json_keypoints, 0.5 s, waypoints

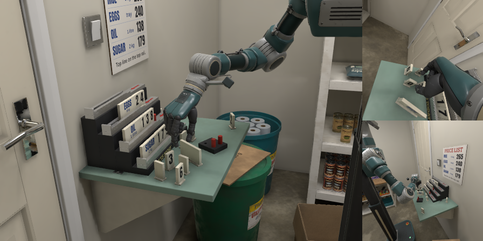R 411 82 903, 4 5 -100, 46 89 6, 20, tips 15 22 124, 15 71 126, 7 44 74, -10 41 66, -22 39 60. Base. Camera 128 951 1331, 29 -88 -37, -95 -30 -4
{"arm": {"points": [407.1, 75.8, 1022.4, 402.0, 63.9, 901.4, 420.6, 99.7, 903.9], "thumb": [15.5, 22.1, 123.9], "index": [15.3, 71.3, 125.6], "middle": [6.6, 43.8, 74.0], "ring": [-9.9, 40.7, 66.1], "little": [-21.5, 39.0, 59.5]}, "base": [0.0, 0.0, 0.000]}

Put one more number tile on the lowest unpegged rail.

{"arm": {"points": [404.1, 78.8, 1003.5, 399.3, 67.5, 882.4, 415.9, 104.0, 885.0], "thumb": [15.3, 21.1, 123.9], "index": [14.9, 71.7, 124.8], "middle": [6.6, 43.6, 73.3], "ring": [-10.0, 40.7, 65.6], "little": [-21.1, 39.5, 59.1]}, "base": [-0.1, 0.2, 0.000]}
